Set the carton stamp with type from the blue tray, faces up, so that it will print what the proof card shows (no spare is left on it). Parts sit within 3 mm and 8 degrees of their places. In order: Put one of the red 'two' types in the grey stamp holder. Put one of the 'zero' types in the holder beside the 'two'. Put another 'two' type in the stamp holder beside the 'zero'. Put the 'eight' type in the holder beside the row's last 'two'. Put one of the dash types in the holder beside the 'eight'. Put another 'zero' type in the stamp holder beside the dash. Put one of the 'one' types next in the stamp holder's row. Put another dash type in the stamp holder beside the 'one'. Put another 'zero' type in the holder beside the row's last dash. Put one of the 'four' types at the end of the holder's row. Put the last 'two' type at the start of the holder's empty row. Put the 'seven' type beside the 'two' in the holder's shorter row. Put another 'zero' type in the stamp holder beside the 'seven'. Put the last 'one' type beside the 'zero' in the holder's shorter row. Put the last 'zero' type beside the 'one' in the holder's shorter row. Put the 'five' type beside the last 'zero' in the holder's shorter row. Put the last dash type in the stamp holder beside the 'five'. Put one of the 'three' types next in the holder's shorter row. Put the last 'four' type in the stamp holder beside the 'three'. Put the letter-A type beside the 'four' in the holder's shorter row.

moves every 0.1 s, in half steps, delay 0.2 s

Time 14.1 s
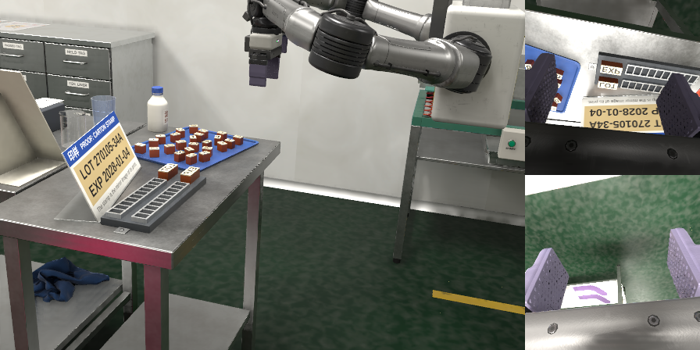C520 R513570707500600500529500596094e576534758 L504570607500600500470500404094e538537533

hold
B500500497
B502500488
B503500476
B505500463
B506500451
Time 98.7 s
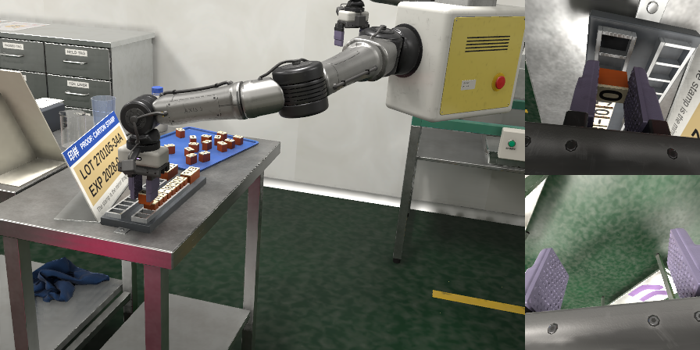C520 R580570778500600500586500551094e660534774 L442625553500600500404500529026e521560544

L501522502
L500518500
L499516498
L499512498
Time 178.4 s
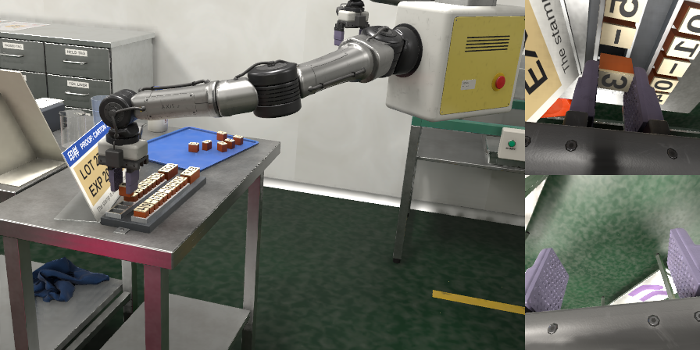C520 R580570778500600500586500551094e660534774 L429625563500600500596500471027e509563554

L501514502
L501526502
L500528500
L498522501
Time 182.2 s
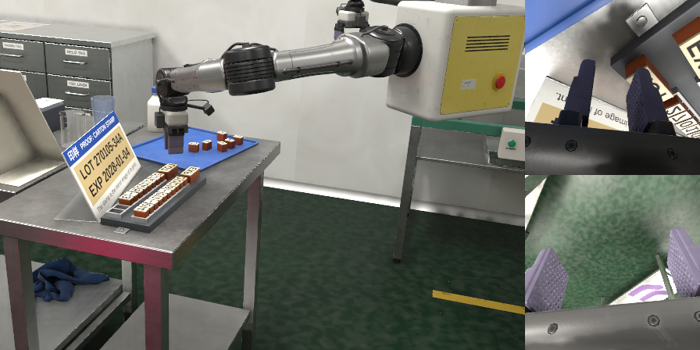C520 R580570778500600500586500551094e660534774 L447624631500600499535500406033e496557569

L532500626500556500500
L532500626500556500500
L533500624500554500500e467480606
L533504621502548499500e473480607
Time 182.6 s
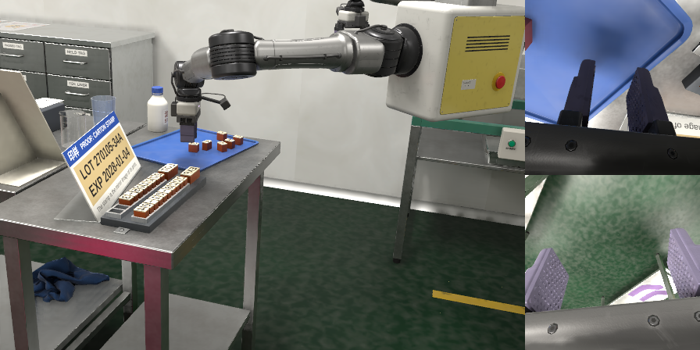C520 R580570778500600500586500551094e660534774 L455624660500600499491499400033e486553586

L529512614502540499500e478486608
L524524591500528500500e486498591
L516532556501516502500e493506561
L508532524e497508530
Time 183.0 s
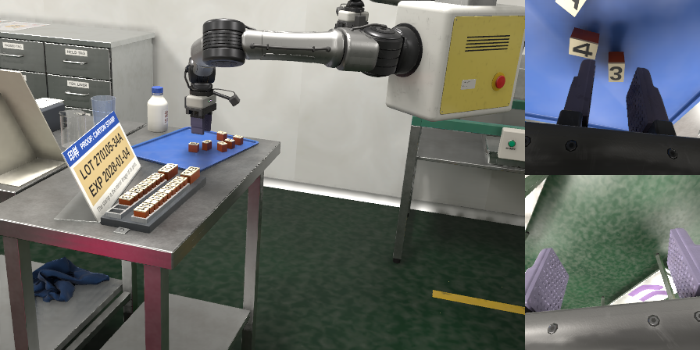C520 R579570778500600500586500551094e660534774 L461626684500600500459500409033e480549608

L500516504500502500500e499506510
Le500498504
hold
L500500500
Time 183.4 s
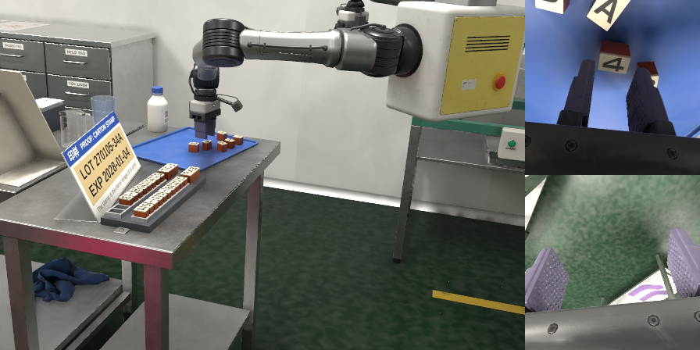C520 R580570778500600500586500551094e660534774 L463630689500600499455499411033e479550617

hold
hold
hold
hold
hold
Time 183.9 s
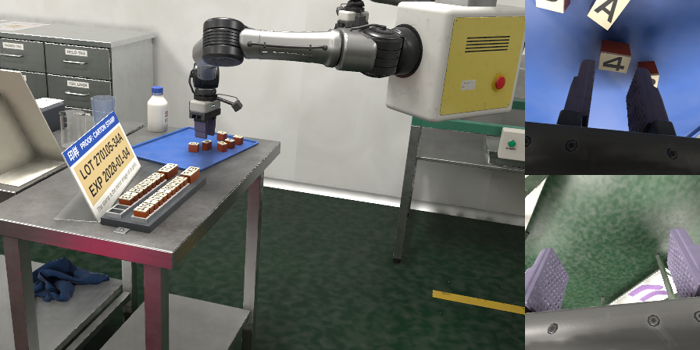C520 R580569778500600500586500551094e660534774 L463630689500600499455499411033e479550617

L499514498
L499528498
L500532500
L500526500
L500516500
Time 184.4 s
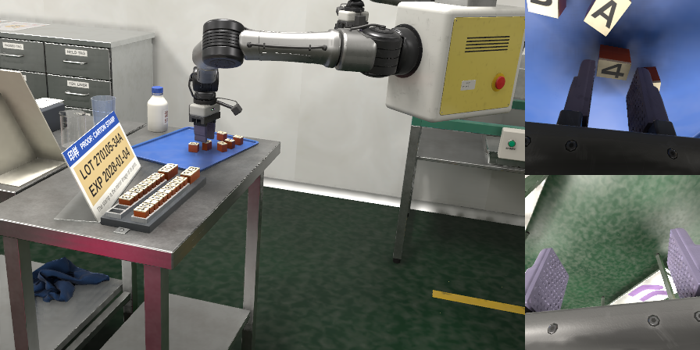C520 R579570778500600500586500551094e660534774 L463633689500600499455499411033e479551618

hold
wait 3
L500500500500500500496
hold
hold
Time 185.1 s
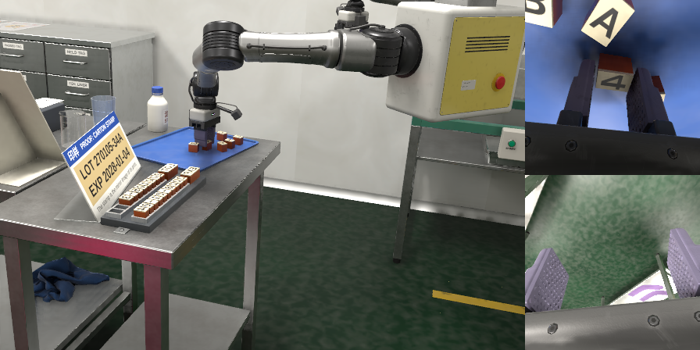C520 R580570778500600500586500551094e660534774 L463637689500600499455499411033e479552619

hold
L500500500500500500496
hold
L500498500500500500496
hold
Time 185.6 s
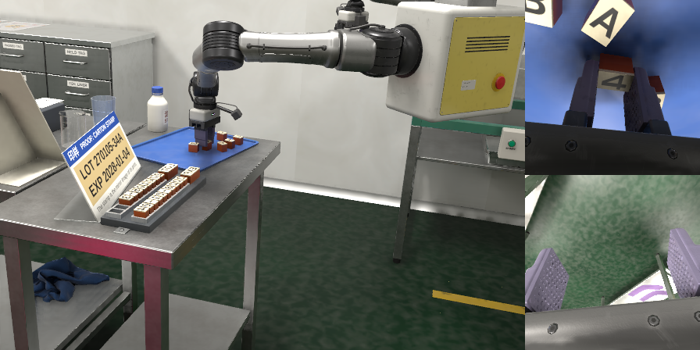C520 R580570778500600500586500551094e660534774 L463637689500600499455499411027e479552619

L500492500
L500472500
L498452497
L494438483500496500500
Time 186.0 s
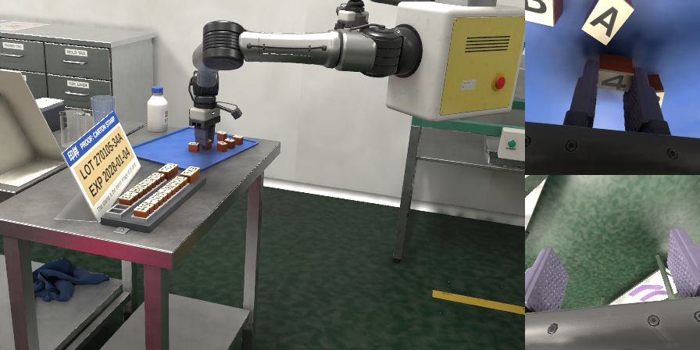C520 R580570778500600500586500551094e660534774 L463636689500600499455499411026e479552619

L489438460500492500500
L478454419500482500500
L470476384500472500500
L466492366500460500500
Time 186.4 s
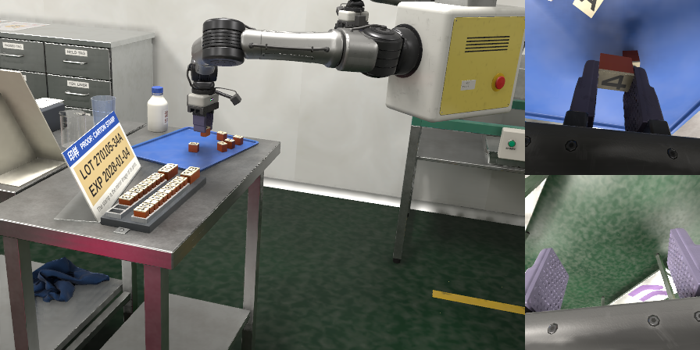C520 R579569778500600500586500551094e660534774 L461624684500600500458500409026e479549612

L464500364499450498500
L464500367500444500500
L464500367500442500500
L466500366500442500500
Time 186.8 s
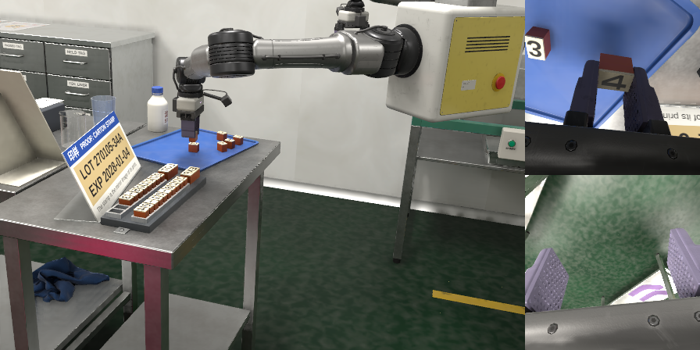C520 R580570778500600500586500551094e660534774 L454622657500600500487500401026e485552588

L464502364499442498500e553530419
L463500365500442500500
L465502369500444500500
L466502366498442501500
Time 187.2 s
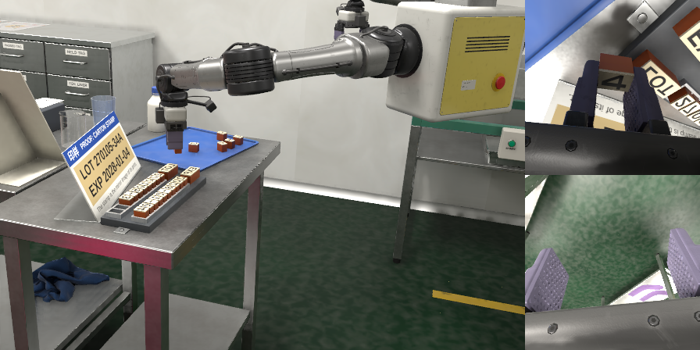C520 R579570778500600500586500551094e661534774 L447622629501600500529500404026e495557569

L463500365498442501500e540520458
L463500365498442501500
L464500367500442500500
L464500367500444500500
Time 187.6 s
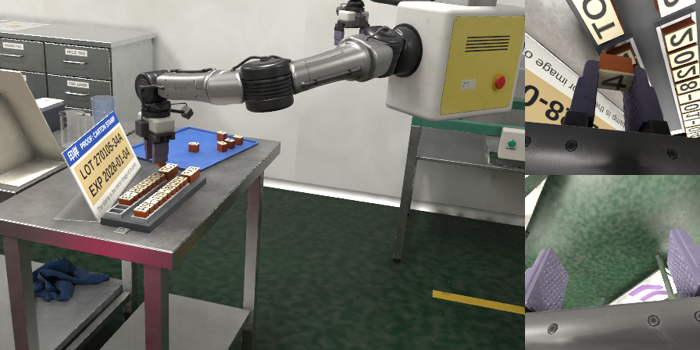C520 R580569778500600500586500551094e661534774 L439622602500600500565500424026e505562558

L464500367500446500500
L464502371498452501500e503508498
L468506381498460501500
L475514412498474501500
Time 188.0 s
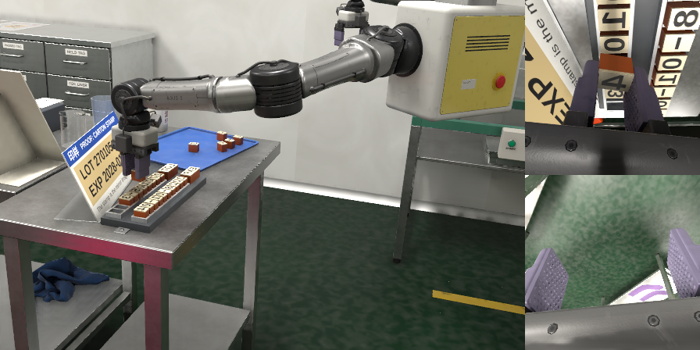C520 R580570778500600500586500551094e661534774 L433622578501600501587500451026e510563553

L484520444498486501500
L490516476
hold
hold
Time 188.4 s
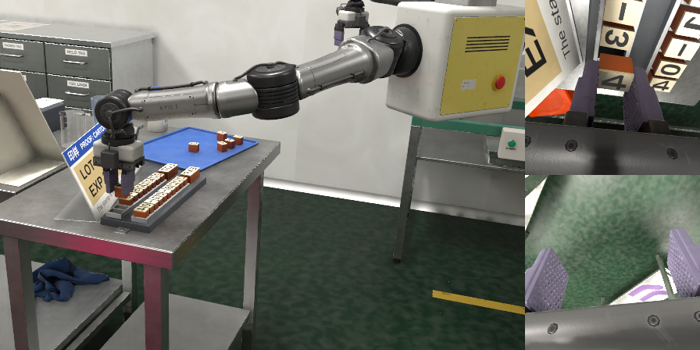C520 R580570778500600500586500551094e660534774 L428624558500600500596500471026e508564555

hold
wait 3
L499500503
hold
hold
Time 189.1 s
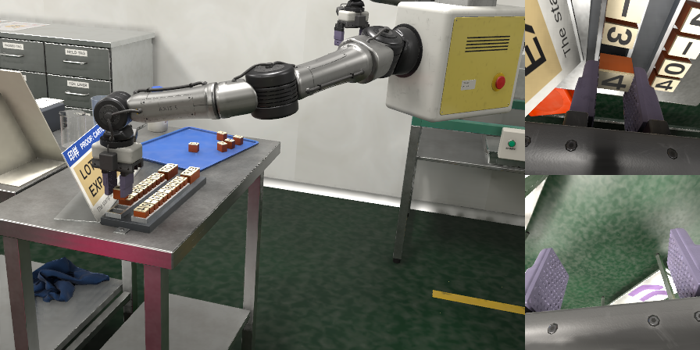C520 R580570778500600500586500551094e660534774 L427625557500600500596500471026e508564555

hold
L502514499
L502526499
L500528500
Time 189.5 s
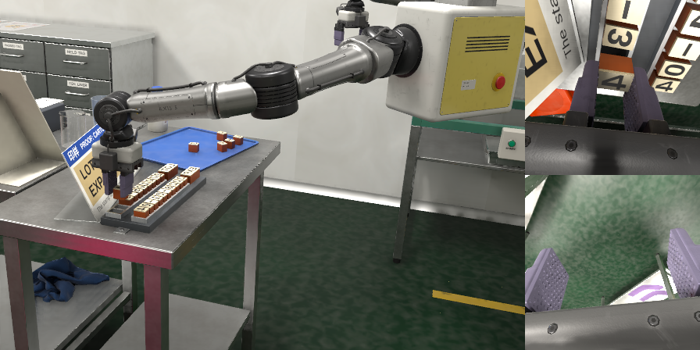C520 R580570778500600500586500551094e660534774 L427625558500600500596500471026e508564556

L500522500
L499518498
L499516498
L500512500
